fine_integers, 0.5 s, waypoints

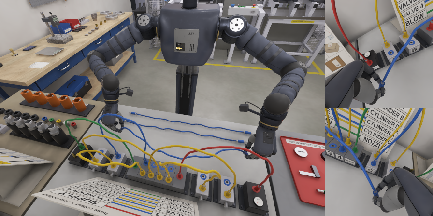R 546 -233 100, -14 18 -97, 97 -16 -17, 2, tips 14 34 124, 16 57 126, 7 45 63, -10 43 56, -22 42 51. L 555 319 101, -14 -17 -98, -98 -9 16, 2, tips 15 -35 124, 16 -59 125, 7 -45 63, -10 -43 56, -22 -42 51. Base. Camera 940 94 674, -69 -20 -70, -24 97 -4
54617,-23333,10017,-22316,-18746,-153,200,1387,3404,12426,1586,5713,12574,672,4496,6295,-1000,4264,5579,-2186,4153,5077,55458,31948,10077,21661,-19560,126,153,1459,-3523,12364,1573,-5860,12521,685,-4492,6264,-1028,-4280,5595,-2211,-4163,5060,0,0,0

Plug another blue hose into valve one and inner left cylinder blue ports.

58727,-12918,10089,-20842,-14518,-5984,0,1568,4690,12126,1785,4442,12082,669,4496,6285,-1046,4216,5629,-2147,4154,5070,59297,26336,10112,20579,-14881,5862,0,1617,-4515,12067,1706,-4835,12188,681,-4499,6353,-1062,-4228,5573,-2177,-4161,5051,7,0,-3
